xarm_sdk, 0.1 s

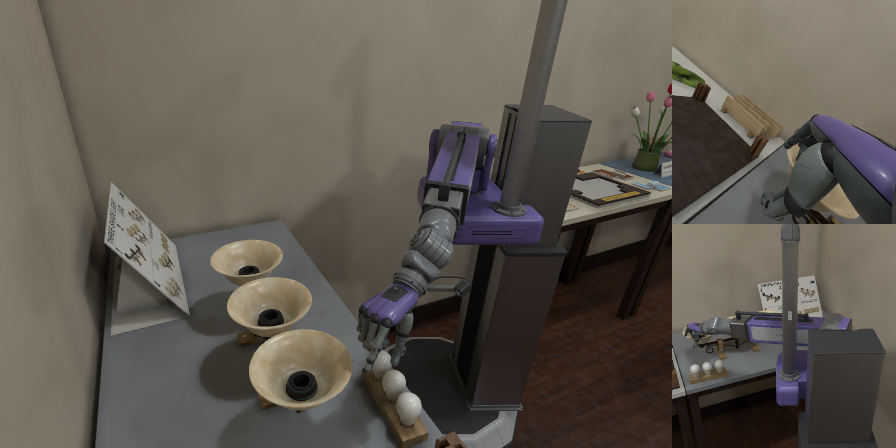R 351 653 202, 19 39 -90, 68 61 41, 39, tips 15 8 122, 15 88 122, 6 36 87, -8 31 78, -18 32 70. Base. Camera 447 1177 726, -2 -90 -44, -100 2 1
arm.set_servo_cartesian([351.2, 652.6, 201.8, 155.7, -8.5, 135.6])
arm.set_gripper_position(358)
arm.move_thumb(14.9, 7.7, 121.6)
arm.move_index(14.9, 87.8, 122.3)
arm.move_middle(6.5, 36.2, 87.0)
arm.move_ring(-8.4, 31.3, 78.1)
arm.move_little(-17.9, 31.8, 70.1)
base.move(0.0, 0.0, 0.0)

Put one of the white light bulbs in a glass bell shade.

arm.set_servo_cartesian([307.1, 630.2, 167.7, 156.9, -6.1, 140.0])
arm.set_gripper_position(359)
arm.move_thumb(14.3, 8.4, 121.6)
arm.move_index(14.9, 87.7, 122.3)
arm.move_ring(-8.8, 30.8, 76.9)
arm.move_little(-17.6, 32.1, 70.8)
base.move(0.0, -0.1, 0.0)
